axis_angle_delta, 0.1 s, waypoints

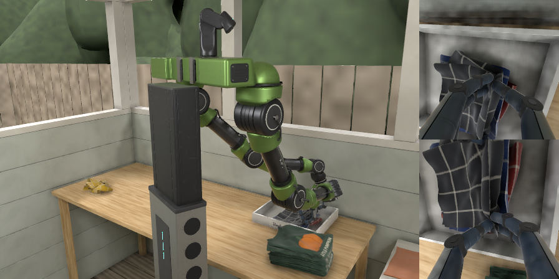R 560 32 865, 1 33 -94, 40 -87 -30, 1, tips 0 -2 144, 12 11 147, -12 22 145. L 686 81 868, 0 34 -94, 40 -86 -31, 0, tips 0 13 145, 12 -1 147, -12 -7 145. Base. Camera -591 -1079 1659, 48 84 -25, 86 -50 -2

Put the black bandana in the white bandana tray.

right position: 0.1 0.0 0.1; gripper: 0.0; thumb: 0.0 0.5 -0.2; index: 0.0 -0.8 -0.3; middle: 0.0 0.0 0.0
left position: 0.5 -1.0 0.7; rotation: -0.94 0.28 -0.17 0.3; gripper: 0.0; thumb: 0.0 -0.8 -0.3; index: 0.0 0.7 -0.3; middle: 0.0 0.4 -0.1
base: 0.0 -0.1 0.0
